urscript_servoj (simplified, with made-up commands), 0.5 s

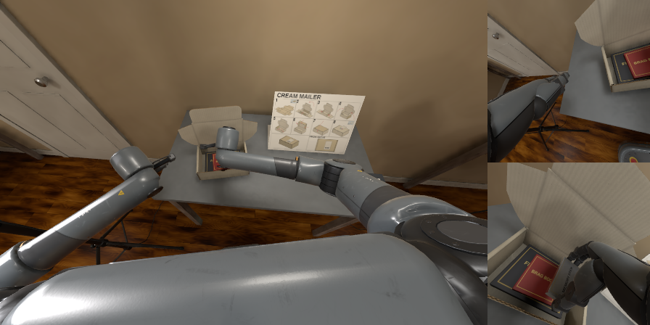R joints 42 23 -68 89 14 -75 79, 568 23 908, -6 1 -100, 100 -6 -6, 81, tips 18 -1 124, 28 96 125, 6 97 124, -17 92 121. L joints -1 62 -31 134 27 -86 82, 413 264 955, -24 -14 -96, -83 -48 28, 29, tips 58 -103 74, 33 -143 97, 6 -153 101, -22 -144 97. Torso joints 784. Base. Head -6 58. Camera 119 -7 1524, 53 -5 -85, -10 -99 0
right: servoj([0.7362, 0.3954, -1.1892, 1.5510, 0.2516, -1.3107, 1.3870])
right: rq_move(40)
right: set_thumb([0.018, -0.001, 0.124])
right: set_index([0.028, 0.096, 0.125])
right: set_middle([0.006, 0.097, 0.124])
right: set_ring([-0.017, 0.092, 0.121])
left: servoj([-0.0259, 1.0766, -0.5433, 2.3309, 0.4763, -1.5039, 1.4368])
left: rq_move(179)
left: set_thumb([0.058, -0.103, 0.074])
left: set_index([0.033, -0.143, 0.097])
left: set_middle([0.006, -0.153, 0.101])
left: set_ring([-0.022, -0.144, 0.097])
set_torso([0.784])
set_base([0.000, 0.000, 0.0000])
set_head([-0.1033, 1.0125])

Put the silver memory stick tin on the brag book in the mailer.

right: servoj([0.7239, 0.2783, -1.2788, 1.3151, 0.1218, -1.1138, 1.4171])
right: rq_move(79)
right: set_thumb([0.018, 0.009, 0.125])
right: set_index([0.028, 0.088, 0.126])
right: set_middle([0.006, 0.095, 0.124])
right: set_ring([-0.017, 0.093, 0.121])
left: servoj([-0.0285, 1.0781, -0.5412, 2.3316, 0.4770, -1.5015, 1.4364])
left: set_middle([0.006, -0.152, 0.102])
left: set_ring([-0.022, -0.144, 0.098])
